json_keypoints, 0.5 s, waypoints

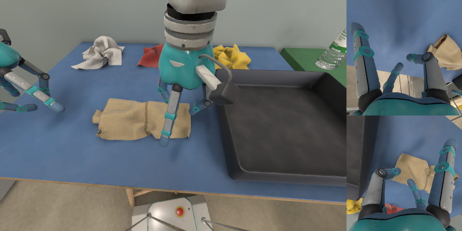R 326 -58 78, 0 0 -100, 52 85 -1, 24, tips 0 -19 123, 90 0 113, 0 19 123, -91 0 113. L 387 245 74, -7 -15 -99, 84 -54 2, 14, tips 0 16 120, 91 0 113, 0 -12 119, -92 0 113. Base. Head -9 52. Camera 151 -11 277, 61 -9 -79, -15 -99 0
{"right": {"points": [326.6, -57.7, 198.2, 314.7, -77.0, 78.3, 337.6, -39.3, 78.0], "thumb": [0.0, -18.9, 123.5], "index": [90.5, 0.0, 113.5], "middle": [0.0, 18.6, 123.0], "ring": [-90.5, 0.0, 113.4]}, "left": {"points": [395.4, 262.7, 192.7, 401.7, 235.9, 74.7, 373.0, 254.1, 73.9], "thumb": [0.0, 15.7, 120.4], "index": [91.0, 0.0, 113.0], "middle": [0.0, -11.7, 119.3], "ring": [-91.6, 0.0, 112.5]}, "base": [0.0, 0.0, 0.000], "head": [-0.150, 0.902]}

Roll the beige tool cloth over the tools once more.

{"right": {"points": [312.5, -61.2, 182.1, 300.0, -80.4, 62.2, 323.9, -42.8, 62.0], "index": [96.1, 0.0, 108.4], "middle": [0.0, 19.0, 123.1], "ring": [-94.9, 0.0, 109.4]}, "left": {"points": [355.9, 183.1, 188.3, 365.9, 162.2, 68.4, 346.6, 203.9, 68.3], "thumb": [0.0, 19.3, 122.7], "index": [97.8, 0.0, 106.9], "middle": [0.0, -19.4, 123.0], "ring": [-93.6, 0.0, 110.5]}, "base": [0.1, 0.0, 0.000]}
